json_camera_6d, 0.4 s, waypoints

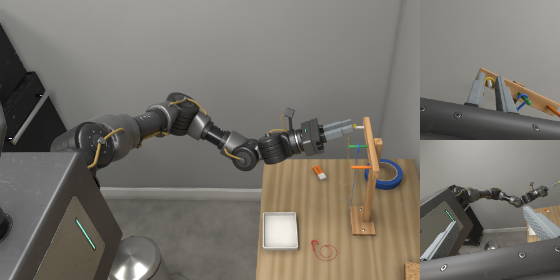R 22 221 529, -19 -56 81, 98 -12 14, 110. L 362 -35 1075, 89 -28 -35, -16 52 -84, 19. Camera 1082, -16 -72 -68
{"right": {"position": [0.022, 0.221, 0.529], "rotation": [-0.019, -0.823, -0.568, 0.982, -0.122, 0.144], "gripper": 0.110}, "left": {"position": [0.362, -0.035, 1.075], "rotation": [-0.416, -0.808, -0.417, -0.161, 0.517, -0.841], "gripper": 0.019}}

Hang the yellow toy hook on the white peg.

{"right": {"position": [0.021, 0.221, 0.529], "rotation": [-0.020, -0.822, -0.568, 0.982, -0.123, 0.144], "gripper": 0.110}, "left": {"position": [0.365, -0.034, 1.076], "rotation": [-0.415, -0.808, -0.418, -0.160, 0.517, -0.841], "gripper": 0.000}}
